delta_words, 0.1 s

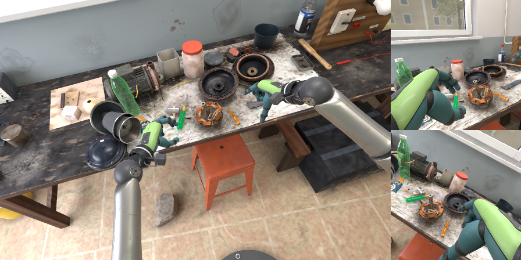R 168 580 497, -30 95 6, -38 -18 91, 72, tips 15 -12 123, 15 106 124, 6 44 74, -10 40 66, -22 39 59. L -104 613 421, 55 68 48, 17 47 -87, 36, tips 15 -22 124, 24 -72 125, 6 -73 125, -10 -40 66, -21 -39 60. Camera 779, -4 82 57, 100 5 0

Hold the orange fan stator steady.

R left 28 down 18 away 11 tipaway 1 ccw 3 tipright 8 close 1t500500500i500500500m500500500r500500500l500500501 L right 15 down 21 away 23 tipaway 2 cw 6 tipleft 6 open 1t500500500i500500500m500500500r500500500l500500500
